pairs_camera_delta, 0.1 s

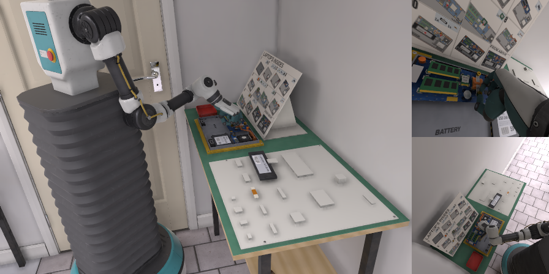R 114 -45 1424, 9 88 46, 97 2 -24, 1, tips 17 36 106, 19 58 108, 6 45 62, -10 43 56, -22 41 51. Base. Camera 642, -7 -89 -46

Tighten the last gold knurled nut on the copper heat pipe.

position x=-1 y=-1 z=+3 rotation rx=+1.6 ry=+25.5 rz=+12.7 grip=-1 thumb thumb_x=+1 thumb_y=+3 thumb_z=-1 index index_x=+0 index_y=-3 index_z=-1 middle middle_x=+0 middle_y=+0 middle_z=+0 ring ring_x=+0 ring_y=+0 ring_z=+0 little little_x=+1 little_y=-1 little_z=+1 | base forward=+0 left=+0 turn_left=+0.0
